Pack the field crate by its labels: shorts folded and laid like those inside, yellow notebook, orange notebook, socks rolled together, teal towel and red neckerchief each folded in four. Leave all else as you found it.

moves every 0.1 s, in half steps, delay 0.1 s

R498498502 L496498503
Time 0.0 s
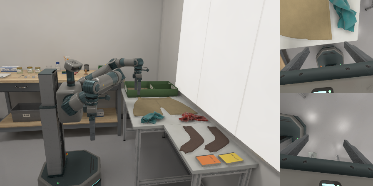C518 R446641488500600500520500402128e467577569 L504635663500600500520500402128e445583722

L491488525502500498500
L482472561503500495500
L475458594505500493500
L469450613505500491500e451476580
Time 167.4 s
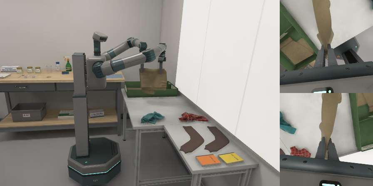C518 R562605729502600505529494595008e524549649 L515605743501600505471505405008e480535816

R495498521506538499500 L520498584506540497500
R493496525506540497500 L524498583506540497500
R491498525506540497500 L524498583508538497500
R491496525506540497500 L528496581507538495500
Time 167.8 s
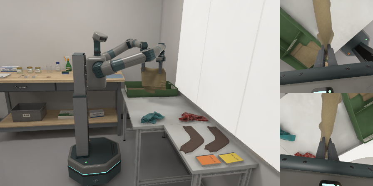C518 R561605733505600508550491586008e524548650 L519605757504600507450508414008e476539826

R489496524506540497500 L527496579507540495500
R487496526506540497500 L529498577505540495500
R486498526505540495500e495488519 L531498576505540495500
R484498531505538495500e493486523 L533498576505538495500
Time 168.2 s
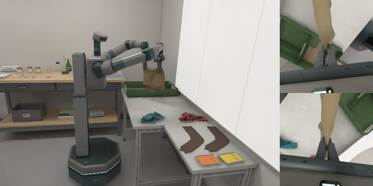C518 R560605738508599509568488572008e523547652 L525605771508599509432512428008e472543834

R484498531505538495500 L533496574505540495500
R482496531505540495500 L535496574505540495500e475520536
R482496533503540495500 L536498572503540494500e474520534
R480496533503540495500 L538498569503538494500
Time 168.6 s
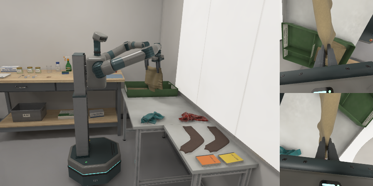C518 R558605743513599509582484555008e522544655 L531605783513599509418515445008e467547840

R479498535503540495500 L538498567503538494500
R479498537503540494500 L539496565503540494500
R479498537503538494500 L539496561503538494500
R483496535503532494500 L534496554503534494500
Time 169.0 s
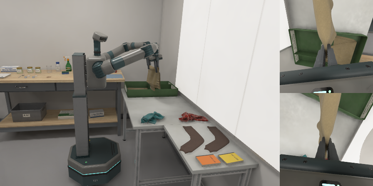C518 R555605750519598506592480533008e520541663 L539605796518598506407519467008e463552847

R486496530501526496500 L526496545503526494500
R488498528502522498500 L523496537503522495500
R491498523502518498500e489494538 L520496529501518496500
R492498515502512498500 L513498520502512498500
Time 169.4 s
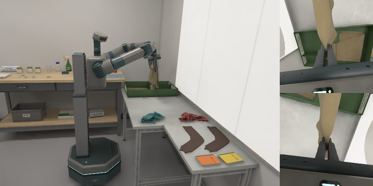C518 R553605755521598504595478521008e519540668 L543605803521598505404521480008e461554849

R495496507
hold
hold
L499496496
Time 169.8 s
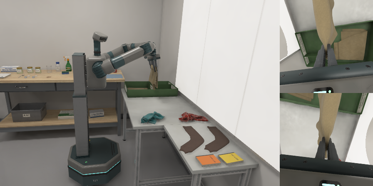C518 R552605757522597504596477517008e517539671 L544605805522597504404522483008e461555850

hold
hold
hold
R499498494 L497496496
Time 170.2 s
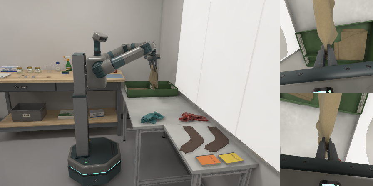C518 R553605757522597504596477517008e517539671 L544605805522598504404522483008e461555850

hold
L499496494500502500500
hold
hold
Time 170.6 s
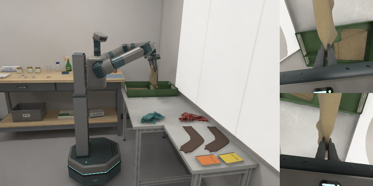C518 R553605757522597504596477517008e517539671 L544605805522598504404522483008e461555849

R498496498500502500500
hold
hold
B499502500
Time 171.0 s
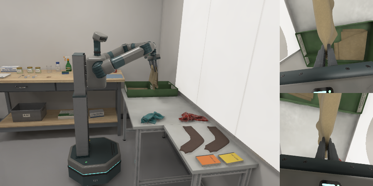C518 R553605757522597504596478517008e517539671 L545605805522598504404522484008e461555849

R497498496 B497510500
L496496499 B494523500
B491536500
L491498511498500498500 B488546500
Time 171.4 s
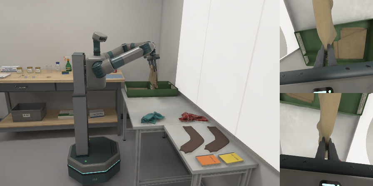C518 R549605763522597504596478517008e513539679 L541605811521598505404522484008e457555857

L493498509 B486554500
B485559500
B484562499
B484561499
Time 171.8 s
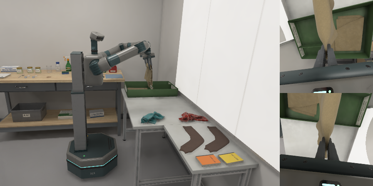C518 R537605788522597504596478517008e502539702 L529605836522597504404522483008e445555880

B485557500
B487550501
B489542500
B492532500
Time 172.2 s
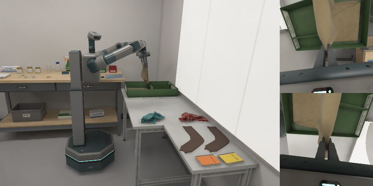C518 R528605807522597503596478517008e494539718 L520605854522597503404522483008e437555897

B495519500
hold
hold
B500500500
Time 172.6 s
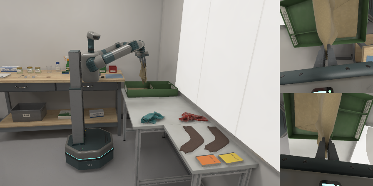C518 R525605812522597503596478517008e490539726 L517605860522598504404522483008e434555905

hold
hold
L495498505
hold
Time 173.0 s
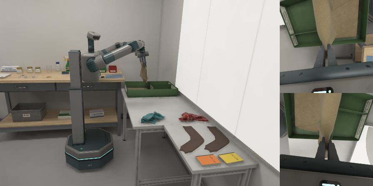C518 R525605813522597503596478517008e490539727 L517605861522597504404522483008e433555905

hold
R499498494
hold
hold
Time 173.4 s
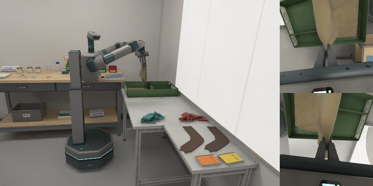C518 R525605812522597504596478517008e490539727 L517605860522598504404522484008e433555905

hold
hold
hold
hold
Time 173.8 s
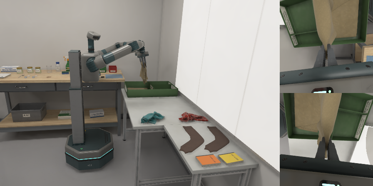C518 R525605812522597503596478517008e490539727 L517605860522597504404522483008e433555905

hold
hold
hold
hold
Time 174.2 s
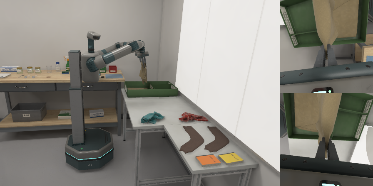C518 R525605812522597504596478517008e490539727 L517605860522598504404522483008e433555905

hold
hold
hold
hold
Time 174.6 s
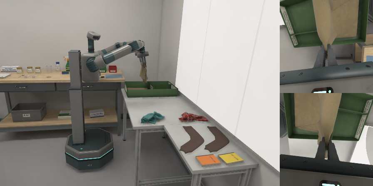C518 R525605812522597504596478517008e490539727 L517605860522598504404522483008e433555905

hold
hold
hold
hold
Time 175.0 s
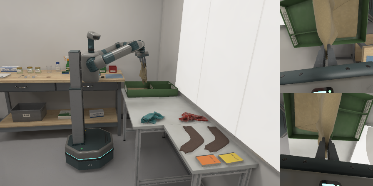C518 R525605812522597503596478517008e490539727 L517605860522598504404522483008e433555905

hold
hold
hold
hold
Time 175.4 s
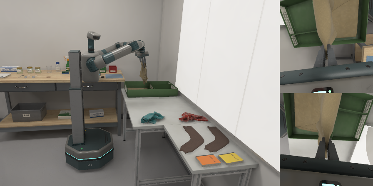C518 R525605812522597504596478517008e490539727 L517605860522598504404522483008e433555905

R514498502 L514498502
R534498509502500498500 L532498510502500498500
R546498514 L544500514501500496500
R551500517501500496500 L551500517
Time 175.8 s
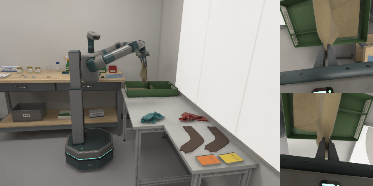C518 R528605813522597504596477517008e490540728 L520605861522597504404522483008e434555904

R551500517 L551498517501500496500
R551498517501500496500 L549498515501500496500
R551496515503502495500 L549498515
R548498513e497520539 L549498515501500496500
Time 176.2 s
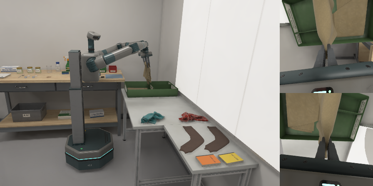C518 R537606817524597504596476517008e490543733 L529606864524597504404524483008e438556901

R540506513501500496500e495518537 L542502512
R534510509 L534508509
R527514506 L527514506
R523516505 L523518503
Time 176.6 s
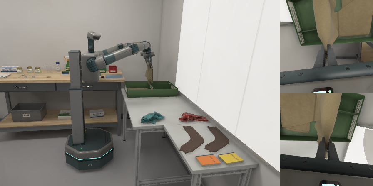C518 R544607819525597504595475517008e490546738 L536607867525597504405525483008e442557898

R512528500502502498500 L512528500501502496500e510514497
R502540498501502496500 L502540498e497520508
R491550495 L492548497501500494500e494524515
R489550495501500494500 L487550496e490528518
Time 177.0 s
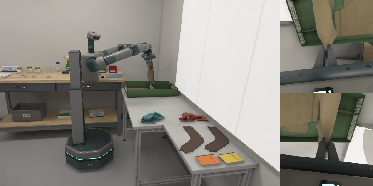C518 R547613820526596505595473517008e490549740 L538613867526596505405527484008e443559898

R487552496 L487552496501500496500
R487552496503500495500 L489554495501502496500
R489554493503500495500 L489554495501502496500
R487554494 L487554494501500494500
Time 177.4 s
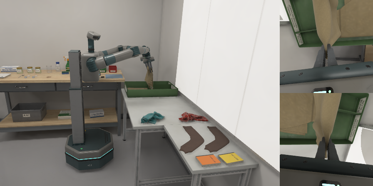C518 R545622819529596505594471517008e492552737 L537622867529596506406529484008e441564901

R483552494501502494500 L481552493
R477550493501502494500 L477550493501500494500
R473550494501500494500e505512493 L473548494501502494500
R473548492501500494500 L473548492501502494500
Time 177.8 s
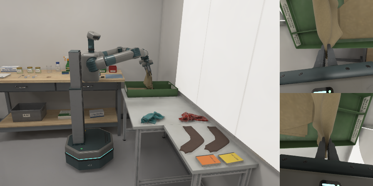C518 R542631819532595506593468516008e494555734 L534631867531595506407532484008e439569904

R473548492501500494500 L473548494501500494500e484524516
R473548492503500494500 L473550492499500494500e482520517
R473550492 L473548494501500494500e482524517
R473548492503500494500 L471548492501500494500e482528517
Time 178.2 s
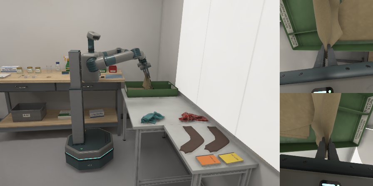C518 R538640818535593506592464516008e495556733 L530640866535594506408535484008e436572908

R469544492501502494500 L466544491501502494500e480524517
R463540493501502494500 L462538491501500494500e478522517
R458534492501500494500 L460534491501500494500
R458532490501500494500 L460532489501500494500
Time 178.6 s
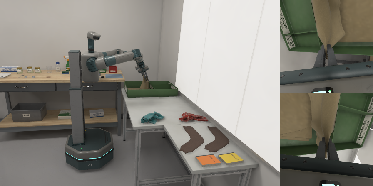C518 R533647817538592507591461516008e496558732 L524647865538592507409539484008e432576911

R458532490 L458532490501502494500
R460532491501500496500 L460530491
R471522494 L471520494501500496500
hold
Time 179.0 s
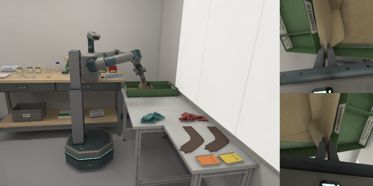C518 R526654816541591507589458516008e496560732 L518653864541591507410542485008e427580915

hold
hold
hold
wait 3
R518466501501500496500 L518466501500500498500
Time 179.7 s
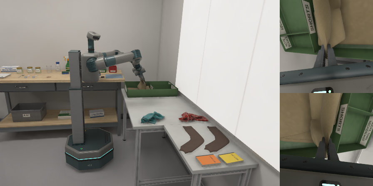C518 R525654816541591507589458516008e496560732 L517654864541591508411542484008e426581915

R537434505 L537434505501500496500
R551408507503502494500e492462497 L551408507501500494500
R555400506503502494500e490460499 L555400506503500494500
R553392507503500492500e486456502 L554392509503500492500
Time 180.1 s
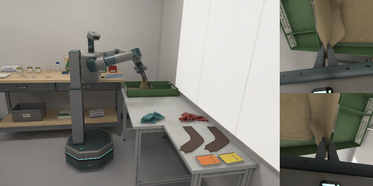C518 R531644817543590508589456515008e495557731 L523644865543590508411544484008e428577914

R551386507503500490500 L552384509503500490500
R549380507503500490500 L552378509503500490500
R549380507503500490500 L549378507503500490500e519450477
R547396505503500490500 L547398505503500490500
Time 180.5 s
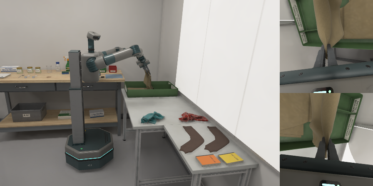C518 R541623819548587509586451515008e492547730 L533623867548587509414548485008e432568910

R545418506503500490500 L545420506503500490500
R543436506503502490500 L543436506503500490500
R544446508503502490500e491490519 L543444506503502490500
R547462507503500490500e495498521 L547460507503500490500
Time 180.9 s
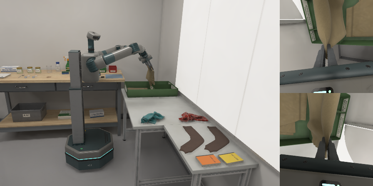C518 R548613820552585509584448514008e491544731 L540612868551585509416552485008e434564908

R551476507503500490500 L552476509503500490500
R555490506503500490500 L556490508503500490500
R556496508 L558496508503500490500
R556498510501500492500 L556496510503500490500
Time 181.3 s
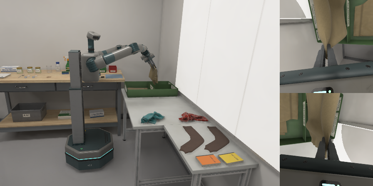C518 R557609822556582510581443514008e490544734 L549609869555583510419556486008e437563905

R556496510501500490500 L556496508503500490500
R556496508503500490500 L556496508503500490500
R553498507503500490500 L554500509e533508473
R539514505 L539514505501500494500
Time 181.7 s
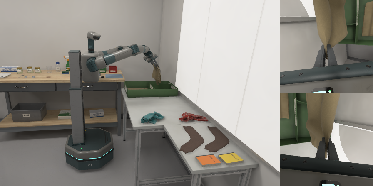C518 R567609824559580510579440514008e491548738 L559609871559580511421560486008e442565901

R522532501 L521530503
R506544499e506528511 L506544499
R500550500 L502548498
R500550498 L500550498
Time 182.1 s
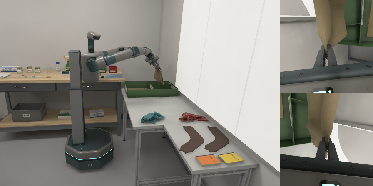C518 R571615824560579511578439514008e492553741 L563615872561579511422562486008e444567900

R500550498 L500550498
R493550495 L492550497
R485550494 L485548494
R477548493 L477548493e495522509
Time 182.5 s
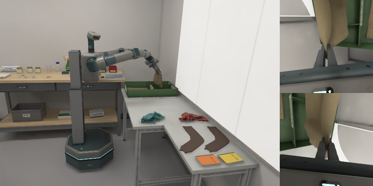C518 R571625824561579511578438514008e493558740 L562625872561579511422562486008e444573901

R475546493 L475546493
R475546493 L475546493
R473546492e506518497 L473546494
R464542491e505514495 L464544491
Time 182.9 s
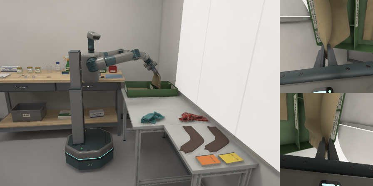C518 R567632824561579511577438514008e494560739 L559632871561579511423562486008e442575903

R456538488500500502500e503504495 L454538490500500502500
R446534487 L446534487
R443534486501500504500 L443534486499500504500
R441536486 L441536486
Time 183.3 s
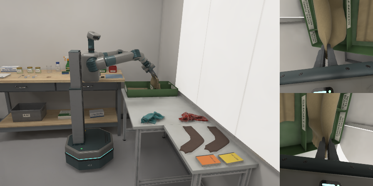C518 R560639822560579511578439514008e495560737 L552639870560579511422561486008e439578906

R443536486 L443536486
R443536486501500504500 L444534488500502502500
R446532487 L446532487501502504500
R460522489 L460522489
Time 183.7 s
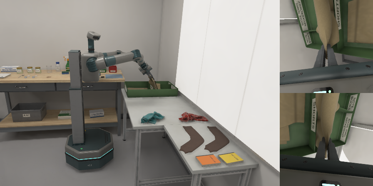C518 R551645821559580511579440514008e496560735 L543645869559580511421560486008e434581910

hold
L494502497500500500500
L498498498
hold
